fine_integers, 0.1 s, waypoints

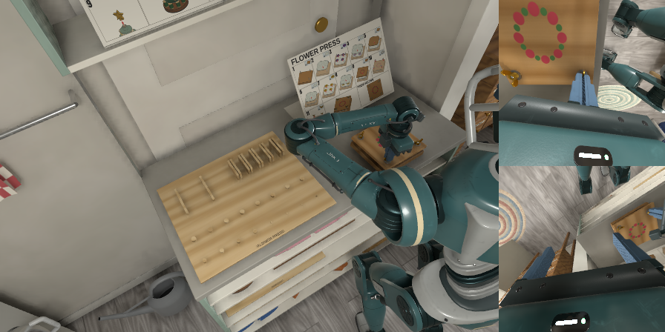R 286 -205 322, 0 0 -100, 0 100 0, 110. L 329 82 78, 0 0 -100, -99 -12 0, 2. Base. Camera -301 538 980, 62 0 -79, -15 -98 -12
28607,-20490,32177,5,31403,-6,11000,32892,8189,7813,-23527,20751,-33,227,0,0,0

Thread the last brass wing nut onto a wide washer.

28643,-20526,32146,9,31416,-1,11000,32990,8074,7654,-14503,27841,-27,49,20,-45,-6
